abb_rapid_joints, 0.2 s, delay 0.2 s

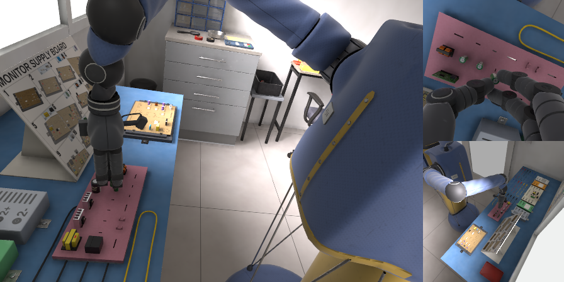R joints 114 9 -109 108 -69 18 70, 646 118 86, -1 0 -100, -47 88 1, 0, tips 0 -10 175, 15 14 179, -15 1 174. Torso joints 577. Camera 427 577 531, 0 -84 -53, -98 -11 17
MoveAbsJ [113.6,9.4,-108.6,107.8,-68.9,18.3,70.1], vmax, fine, tool0;
g_MoveTo 0.0;
Set_thumb [0.0,-10.4,175.2];
Set_index [15.2,13.8,178.7];
Set_middle [-15.2,0.9,173.8];
Set_torso [577.1];

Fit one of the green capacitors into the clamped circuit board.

MoveAbsJ [115.4,18.9,-110.0,113.3,-68.7,19.0,68.5], vmax, fine, tool0;
Set_thumb [0.0,5.6,167.2];
Set_index [15.2,-8.2,168.7];
Set_middle [-15.2,-5.1,170.7];
